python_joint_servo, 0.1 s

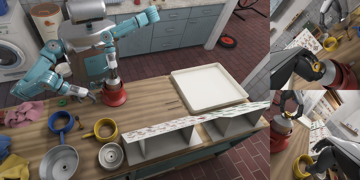R joints 72 54 -34 114 90 -79 -4, 497 -201 1054, 10 14 -99, 57 81 17, 58, tips 15 11 124, 24 83 125, 6 84 126. L joints 142 18 -99 129 87 -77 105, 381 8 1056, -1 0 -100, -99 13 1, 36, tips 15 -21 124, 24 -72 125, 6 -73 125. Torso joints 238. Base. Camera 1018 -246 1767, -51 35 -79, 52 85 4
right.servo_j([1.262, 0.948, -0.585, 1.984, 1.575, -1.385, -0.069])
right.gripper.move(0.058)
right.move_thumb(0.015, 0.011, 0.124)
right.move_index(0.024, 0.083, 0.125)
right.move_middle(0.006, 0.084, 0.126)
left.servo_j([2.476, 0.306, -1.725, 2.243, 1.524, -1.345, 1.834])
left.gripper.move(0.036)
left.move_thumb(0.015, -0.021, 0.124)
left.move_index(0.024, -0.072, 0.125)
left.move_middle(0.006, -0.073, 0.125)
torso.move(0.238)
base.move(0.000, 0.000, 0.000)

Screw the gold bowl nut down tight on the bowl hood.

right.servo_j([1.264, 0.948, -0.584, 1.985, 1.577, -1.386, -0.067])
right.gripper.move(0.059)
right.move_thumb(0.015, 0.010, 0.124)
left.servo_j([2.535, 0.127, -1.751, 2.106, 1.705, -1.537, 2.214])
left.gripper.move(0.037)
left.move_index(0.024, -0.071, 0.125)
